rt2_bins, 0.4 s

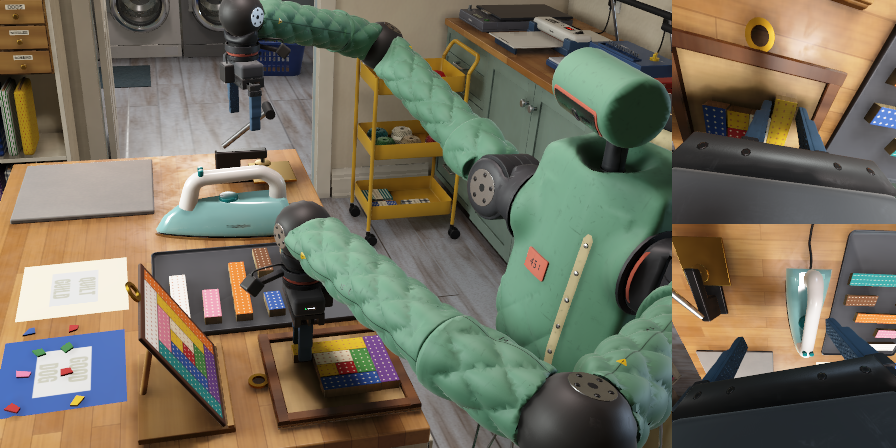R 527 -568 1135, 0 0 -100, 0 100 0, 110. L 637 -42 933, 0 0 -100, -25 -97 0, 35. Camera 1068 863 1669, -42 -78 -46, -89 46 3

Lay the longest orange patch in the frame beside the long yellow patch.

0 128 128 128 128 128 128 0 128 114 148 128 128 154 173
